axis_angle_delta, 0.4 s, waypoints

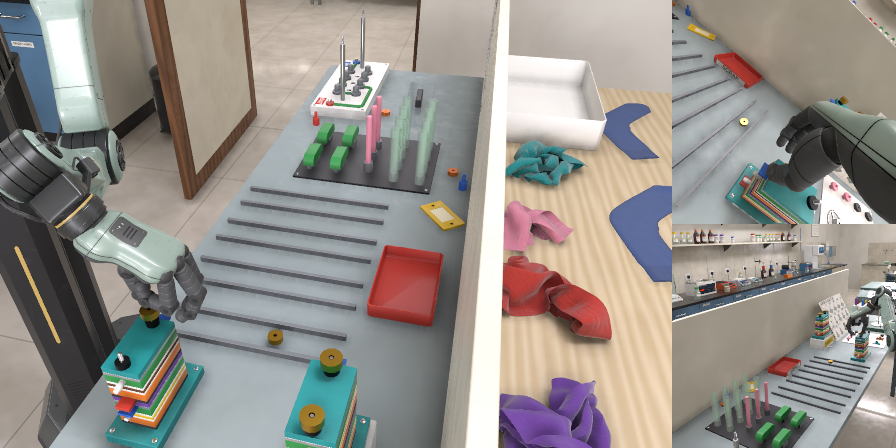R 177 -503 170, 0 0 -100, 91 -42 0, 33, tips 26 32 148, 31 84 150, 8 84 150, -13 49 80. Base. Camera 262 -1124 731, 21 78 -59, 96 -27 -1

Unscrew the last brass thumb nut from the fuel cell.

position: -2.4 -0.5 0.1; rotation: -0.26 0.62 -0.74 0.1; gripper: 3.8; thumb: -0.9 -0.5 0.1; index: 0.0 0.1 0.0; middle: 0.0 0.1 0.0; ring: 0.0 0.0 -0.1
base: 0.0 0.0 0.0
